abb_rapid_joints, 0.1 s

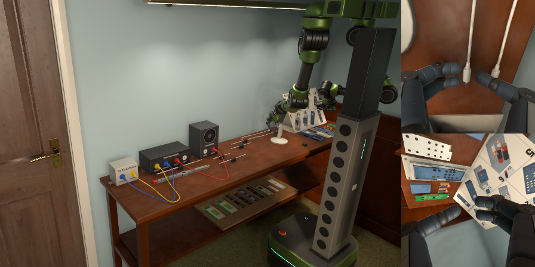R joints -19 -41 135 -39 -111 -1, 265 -312 204, 54 -43 -72, 81 51 30, 20, tips 0 -19 130, 12 18 131, -12 18 130. L joints -41 15 60 -35 -45 -124, 501 -86 13, 4 0 -100, 100 -7 4, 20, tips 0 19 129, 12 -18 130, -12 -18 130. Torso joints 789. Base. Camera -836 1641 820, 73 -58 -37, -61 -79 2
T_ROB_R: MoveAbsJ [-19.1,-40.7,134.5,-38.9,-111.4,-1.2], vmax, fine, tool0;
T_ROB_R: g_MoveTo 20.2;
T_ROB_R: Set_thumb [0.0,-19.4,129.6];
T_ROB_R: Set_index [11.5,17.7,130.8];
T_ROB_R: Set_middle [-11.5,18.2,130.2];
T_ROB_L: MoveAbsJ [-41.4,15.0,60.1,-35.4,-45.0,-123.7], vmax, fine, tool0;
T_ROB_L: g_MoveTo 20.4;
T_ROB_L: Set_thumb [0.0,19.4,129.3];
T_ROB_L: Set_index [11.5,-18.1,130.3];
T_ROB_L: Set_middle [-11.5,-18.0,130.3];
Set_torso [789.1];
Set_base [0.0,0.0,0.0];

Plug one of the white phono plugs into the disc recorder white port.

T_ROB_R: g_MoveTo 20.0;
T_ROB_R: Set_thumb [0.0,-19.3,129.6];
T_ROB_R: Set_index [11.5,17.6,130.9];
T_ROB_R: Set_middle [-11.5,18.1,130.3];
T_ROB_L: MoveAbsJ [-41.4,15.6,57.9,-36.2,-43.8,-122.5], vmax, fine, tool0;
T_ROB_L: g_MoveTo 20.6;
T_ROB_L: Set_thumb [0.0,19.8,129.0];
T_ROB_L: Set_index [11.5,-17.9,130.2];
T_ROB_L: Set_middle [-11.5,-17.9,130.3];
Set_base [0.0,-0.1,0.0];
